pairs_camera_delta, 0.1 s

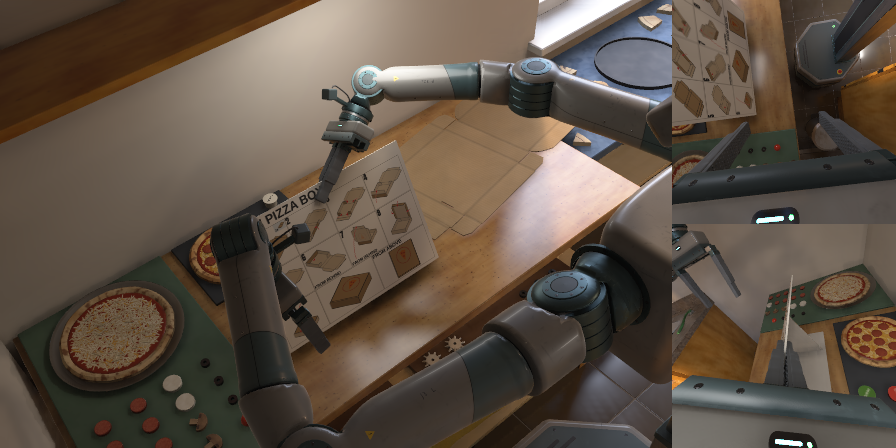R -33 -59 1485, -40 91 -7, -47 -14 87, 3. L -66 168 1237, 29 55 78, 61 53 -59, 128. Base. Camera 1279, -9 -70 -71

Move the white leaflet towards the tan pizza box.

R: position x=+55 y=-35 z=-1 rotation rx=-0.5 ry=+1.6 rz=+1.7 grip=-3 | L: position x=+1 y=-1 z=+0 rotation rx=+0.0 ry=-0.1 rz=+0.1 | base forward=+0 left=+0 turn_left=+0.0
